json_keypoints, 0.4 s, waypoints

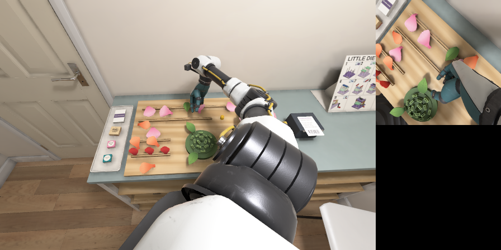R 335 -519 102, -42 70 -58, 63 -24 -74, 19, tips 15 23 124, 15 70 125, 6 44 74, -10 40 66, -21 39 60. Base. Head -53 53. Camera 36 -66 691, 36 -48 -80, -80 -60 0
{"arm": {"points": [384.6, -602.5, 172.3, 322.4, -513.9, 116.9, 347.0, -523.3, 88.0], "thumb": [14.9, 22.8, 124.3], "index": [15.1, 70.2, 125.2], "middle": [6.4, 43.6, 74.2], "ring": [-9.7, 40.2, 65.9], "little": [-21.0, 39.1, 59.5]}, "base": [0.0, 0.0, 0.000], "head": [-0.926, 0.919]}

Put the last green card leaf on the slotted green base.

{"arm": {"points": [408.5, -586.7, 196.2, 339.2, -533.3, 111.7, 373.3, -533.2, 92.8], "thumb": [15.1, 23.2, 124.3], "index": [14.7, 70.0, 125.1], "middle": [6.4, 43.4, 74.0], "ring": [-9.8, 41.2, 65.3], "little": [-20.7, 39.1, 59.6]}}
